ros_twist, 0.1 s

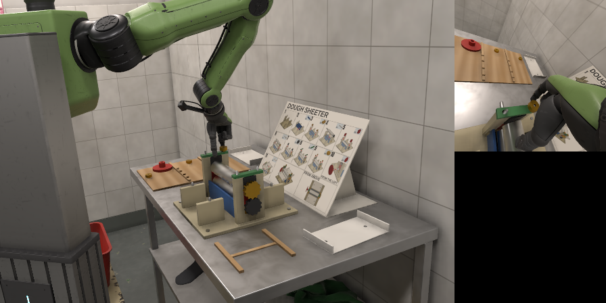R 400 -295 172, 0 -1 -100, 100 -3 0, 49, tips 15 4 124, 16 93 125, 6 43 74, -10 41 66. Base. Camera -810 -663 533, 92 26 -28, 25 -97 -6

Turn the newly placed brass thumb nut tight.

twist: {linear: {x: -0.011, y: -0.040, z: -0.005}, angular: {x: -0.07, y: -0.10, z: -0.09}}
gripper: {position: 0.047}
thumb: {thumb_x: 0.000, thumb_y: 0.000, thumb_z: 0.000}
index: {index_x: -0.006, index_y: -0.014, index_z: -0.002}
middle: {middle_x: 0.000, middle_y: 0.000, middle_z: 0.000}
ring: {ring_x: 0.000, ring_y: 0.000, ring_z: 0.000}
cmd_vel: {linear: {x: 0.000, y: 0.000}, angular: {z: 0.00}}
